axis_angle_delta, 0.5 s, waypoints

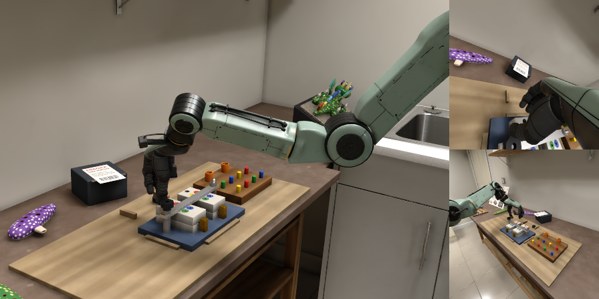R 605 416 909, 0 0 -100, 97 -25 0, 41, tips 29 28 149, 30 88 150, 8 87 150, -13 48 79. Base. Camera -459 1140 1477, 71 -62 -33, -64 -76 5

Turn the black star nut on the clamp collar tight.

position: -3.6 1.7 -0.2; rotation: 0.00 0.00 1.00 17.4; gripper: 4.6; thumb: -1.1 -0.6 0.0; index: 0.1 -0.1 0.0; middle: 0.0 -0.1 0.0; ring: 0.0 0.0 0.0
base: 0.0 0.0 -0.1
